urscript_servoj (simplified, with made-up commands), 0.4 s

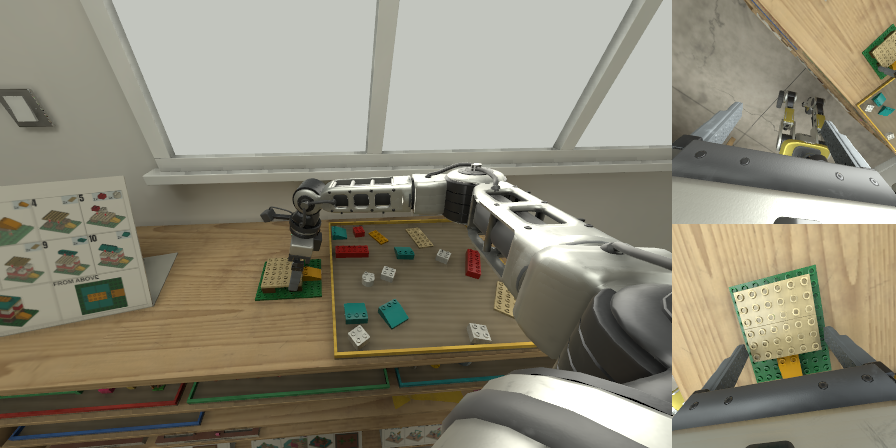R joints 80 45 -91 91 -93 68 164, 509 -181 41, 13 22 -97, 88 -48 1, 106. L joints -12 141 44 101 144 -97 41, 338 221 397, 0 0 -100, 0 -100 0, 110. Torso joints 388. Base. Head -33 35. Camera 114 -48 459, 69 -45 -57, -54 -84 0
right: servoj([1.4000, 0.7861, -1.5848, 1.5845, -1.6319, 1.1918, 2.8664])
right: rq_move(9)
left: servoj([-0.2123, 2.4671, 0.7647, 1.7600, 2.5082, -1.6924, 0.7117])
left: rq_move(0)
set_torso([0.388])
set_base([0.000, 0.000, 0.0000])
set_head([-0.5760, 0.6103])

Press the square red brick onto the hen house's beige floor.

right: servoj([1.4056, 0.7879, -1.5812, 1.5882, -1.6284, 1.1984, 2.8676])
right: rq_move(7)
left: servoj([-0.2125, 2.4665, 0.7646, 1.7610, 2.5079, -1.6918, 0.7121])
set_base([0.000, 0.000, 0.0001])
